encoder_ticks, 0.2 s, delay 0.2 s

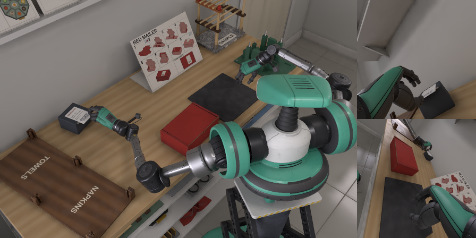R joints 84 40 -74 76 106 -67 -59, 583 -117 145, 15 2 -99, 7 100 3, 25, tips 15 27 125, 24 67 125, 6 67 125, -10 40 66, -21 40 59. L joints 20 59 -23 77 -48 -51 112, 583 642 110, 59 63 -50, -34 -36 -87, 30, tips 15 -24 124, 24 -69 126, 6 -69 125, -10 -40 66, -21 -39 60. Torso joints 271. Base. Camera -695 586 1330, 67 -19 -71, -27 -96 0
2999,2502,1207,2914,3256,1289,1379,25,15,27,125,24,67,125,6,67,125,-10,40,66,-21,40,59,2274,2717,1783,2919,1499,1473,3322,30,15,-24,124,24,-69,126,6,-69,125,-10,-40,66,-21,-39,60,271,0,0,2048

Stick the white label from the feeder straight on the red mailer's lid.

2999,2502,1207,2914,3256,1288,1379,26,15,26,125,24,66,125,6,67,125,-9,40,66,-22,39,59,2413,2619,1733,2673,1347,1572,3431,31,15,-24,124,24,-69,125,6,-70,125,-10,-40,66,-21,-39,60,272,0,0,2048
